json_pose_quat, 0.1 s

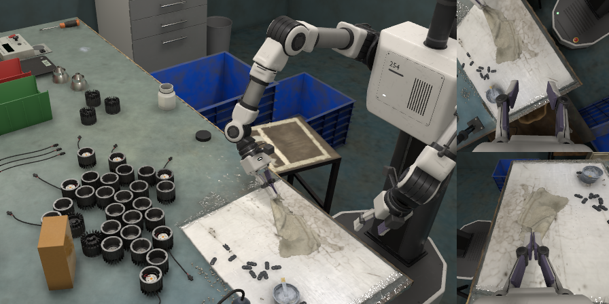R 584 -75 75, -7 77 -64, 100 9 0, 2. L 557 245 182, -3 -39 -92, -79 58 -22, 53. Camera 1404 721 1060, -50 -63 -59, -80 60 4
{"right": {"position": [0.584, -0.075, 0.075], "rotation": [0.315, -0.612, -0.668, -0.285], "gripper": 0.002}, "left": {"position": [0.557, 0.245, 0.182], "rotation": [0.098, 0.427, -0.882, 0.171], "gripper": 0.053}}

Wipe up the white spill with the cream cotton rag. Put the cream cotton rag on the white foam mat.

{"right": {"position": [0.583, -0.099, 0.061], "rotation": [0.297, -0.619, -0.676, -0.268], "gripper": 0.001}, "left": {"position": [0.564, 0.210, 0.170], "rotation": [0.125, 0.530, -0.820, 0.177], "gripper": 0.041}}
